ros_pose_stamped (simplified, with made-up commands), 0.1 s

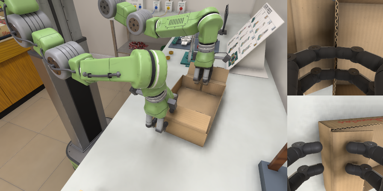R 553 -120 915, 0 41 -91, -3 91 41, 31, tips 19 -25 131, 18 23 129, -18 22 129, -18 -25 131. L 601 161 899, 10 0 -100, 2 -100 0, 0, tips 19 5 128, 18 -5 128, -18 -5 128, -18 5 128. Base. Camera 715 -486 1319, -43 66 -62, 85 53 -3
right_pose: {position: {x: 0.5534, y: -0.1200, z: 0.9148}, orientation: {x: -0.012, y: 0.978, z: 0.208, w: 0.005}}
right_gripper: {position: 0.0312}
right_thumb: {thumb_x: 0.0189, thumb_y: -0.0246, thumb_z: 0.1312}
right_index: {index_x: 0.0184, index_y: 0.0226, index_z: 0.1291}
right_middle: {middle_x: -0.0184, middle_y: 0.0225, middle_z: 0.1295}
right_ring: {ring_x: -0.0184, ring_y: -0.0254, ring_z: 0.1305}
left_pose: {position: {x: 0.6011, y: 0.1608, z: 0.8993}, orientation: {x: 0.999, y: 0.012, z: 0.049, w: 0.001}}
left_gripper: {position: 0.0000}
left_thumb: {thumb_x: 0.0187, thumb_y: 0.0052, thumb_z: 0.1280}
left_index: {index_x: 0.0184, index_y: -0.0046, index_z: 0.1281}
left_middle: {middle_x: -0.0184, middle_y: -0.0054, middle_z: 0.1279}
left_ring: {ring_x: -0.0184, ring_y: 0.0053, ring_z: 0.1275}
base: {forward: 0.0000, left: 0.0000, turn_left: 0.000}

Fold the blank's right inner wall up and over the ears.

right_pose: {position: {x: 0.5551, y: -0.1131, z: 0.8935}, orientation: {x: -0.008, y: 0.984, z: 0.177, w: 0.032}}
right_gripper: {position: 0.0352}
right_index: {index_x: 0.0184, index_y: 0.0261, index_z: 0.1312}
right_middle: {middle_x: -0.0184, middle_y: 0.0267, middle_z: 0.1317}
right_ring: {ring_x: -0.0184, ring_y: -0.0255, ring_z: 0.1313}
left_pose: {position: {x: 0.5981, y: 0.1613, z: 0.8827}, orientation: {x: 0.999, y: 0.012, z: 0.042, w: 0.000}}
left_gripper: {position: 0.0004}
left_thumb: {thumb_x: 0.0189, thumb_y: -0.0103, thumb_z: 0.1176}
left_index: {index_x: 0.0184, index_y: 0.0195, index_z: 0.1096}
left_middle: {middle_x: -0.0184, middle_y: 0.0186, middle_z: 0.1101}
left_ring: {ring_x: -0.0184, ring_y: -0.0187, ring_z: 0.1103}
base: {forward: -0.0001, left: 0.0001, turn_left: 0.000}
